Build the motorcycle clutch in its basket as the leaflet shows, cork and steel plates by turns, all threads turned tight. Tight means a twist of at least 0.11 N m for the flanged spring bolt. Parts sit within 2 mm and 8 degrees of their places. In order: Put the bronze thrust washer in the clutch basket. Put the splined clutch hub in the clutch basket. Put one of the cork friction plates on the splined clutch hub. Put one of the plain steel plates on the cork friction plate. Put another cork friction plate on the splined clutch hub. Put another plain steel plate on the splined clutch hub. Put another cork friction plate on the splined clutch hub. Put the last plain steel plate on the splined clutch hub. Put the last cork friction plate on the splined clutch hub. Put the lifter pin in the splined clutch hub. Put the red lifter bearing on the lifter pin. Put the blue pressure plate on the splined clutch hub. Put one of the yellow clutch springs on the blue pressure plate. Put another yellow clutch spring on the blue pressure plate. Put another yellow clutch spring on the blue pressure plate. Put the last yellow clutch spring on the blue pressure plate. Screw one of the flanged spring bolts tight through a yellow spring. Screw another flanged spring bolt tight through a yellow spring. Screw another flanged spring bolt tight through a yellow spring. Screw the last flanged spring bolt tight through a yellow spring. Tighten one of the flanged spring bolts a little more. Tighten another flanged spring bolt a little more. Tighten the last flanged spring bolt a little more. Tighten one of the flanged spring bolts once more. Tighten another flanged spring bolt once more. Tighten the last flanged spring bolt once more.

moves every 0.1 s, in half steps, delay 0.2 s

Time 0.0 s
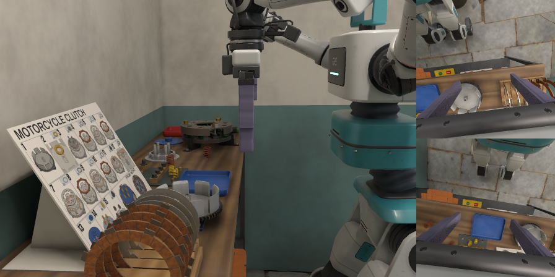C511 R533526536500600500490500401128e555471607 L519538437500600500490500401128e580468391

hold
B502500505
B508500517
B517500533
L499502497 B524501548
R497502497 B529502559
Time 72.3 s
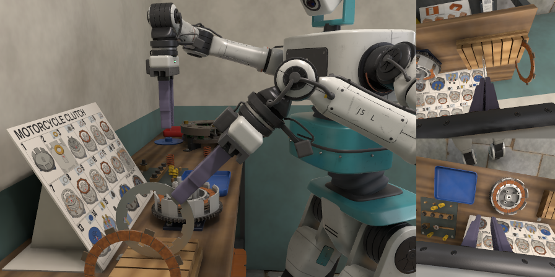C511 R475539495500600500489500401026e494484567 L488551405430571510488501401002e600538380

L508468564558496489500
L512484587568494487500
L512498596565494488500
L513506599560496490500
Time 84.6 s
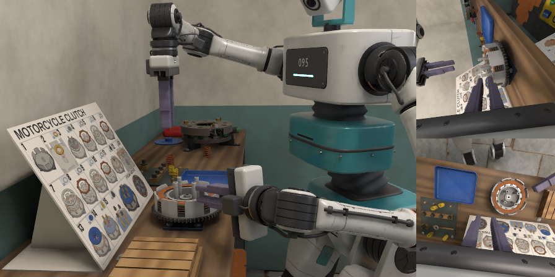C511 R475539495500600500489500401026e494484567 L497567448442517580506599484013e609569408

L530458463445524549500
L532456465445524549500
L530456469445526549500
L527460472445526549500
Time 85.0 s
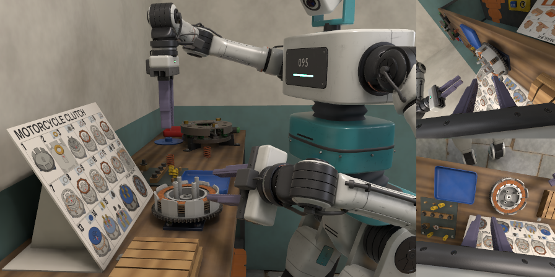C511 R475539495500600500489500401026e494484567 L504559439448529580469582451040e610563400

L523462475445524549500
L516470483445524549500
L508482492451522545500
L499494502466514529500
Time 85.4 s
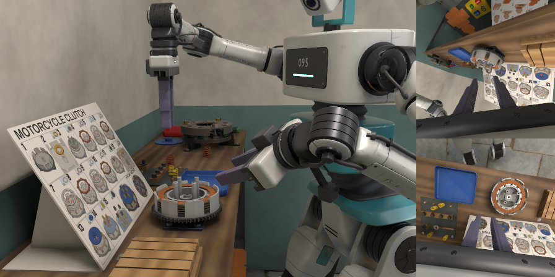C511 R475539495500600500489500401026e494484567 L511550433449543575434537434040e610557394

L494502508482508517500
L494504508492504508500
hold
L500500500
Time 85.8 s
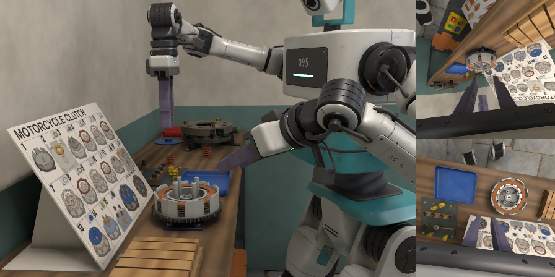C511 R475539495500600500489500401026e494484567 L511548433446550568422501438040e610556393

hold
R499500502
R495502513
R487508531
R476516559
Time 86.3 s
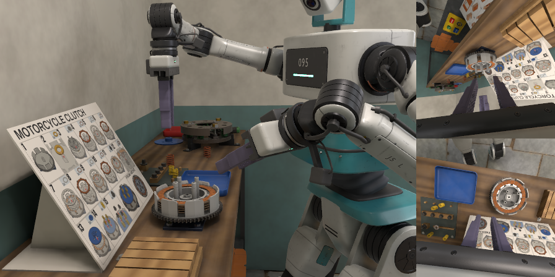C511 R475539496500600500489500401026e494484567 L511548433446550568422500438040e609556393

R468522582
R462528597
R460532602
R459534604
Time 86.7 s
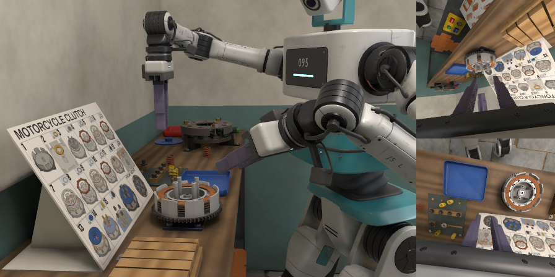C511 R469543510500600500489500401026e494486578 L511548433446550568422500438040e609556393

R460536602e522518572
R457536604
R457534604
R460538602
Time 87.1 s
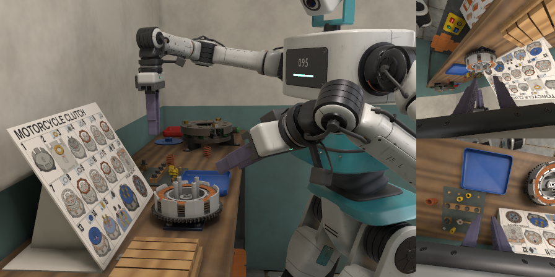C511 R460551534500600500489500401026e498492596 L511548433446550568422500438040e609556393

R461542601
R461544599
R464548593
R468552578
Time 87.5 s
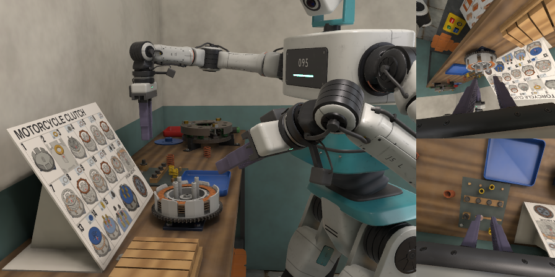C511 R451560556500600500489500401026e504497608 L511548433446550568422500438040e609556393

R476552557
R487542531
R495528511e505500504
R499514502e500496500
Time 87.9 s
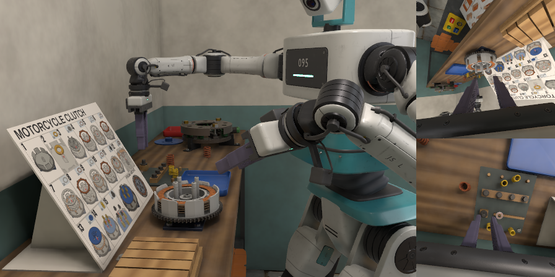C511 R445571572500600500489500401026e507502613 L511548433446550568422500438040e609556393

hold
hold
hold
R500510500
R500522500
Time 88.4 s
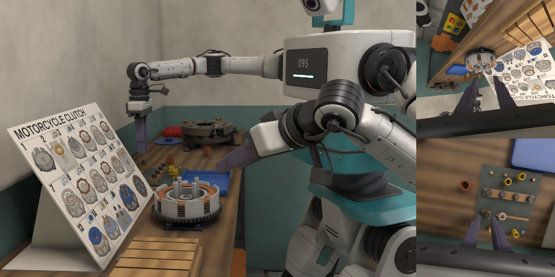C511 R445574573500600500489500401026e508502614 L511548433446550568422500438040e609556393

R500534500
R500538500
R500532500
R500520500
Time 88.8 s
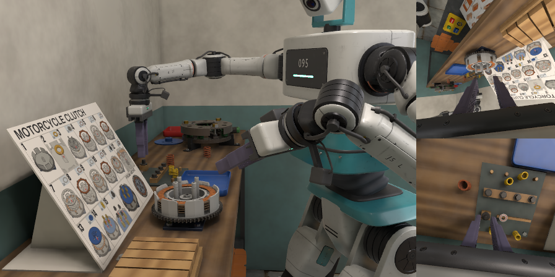C511 R445578573500600500489500401026e507504614 L511548433446550568422500438040e609556393

R500510500
hold
hold
R500500500499500502474
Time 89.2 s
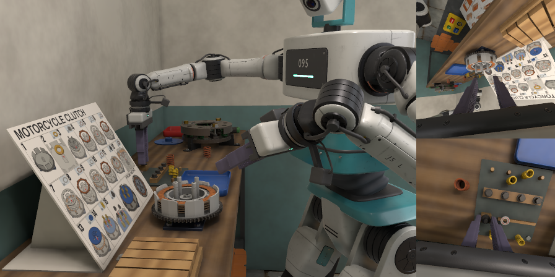C511 R445583573500600500489500401026e507506613 L511548433446550568422500438040e609556393

hold
hold
hold
hold
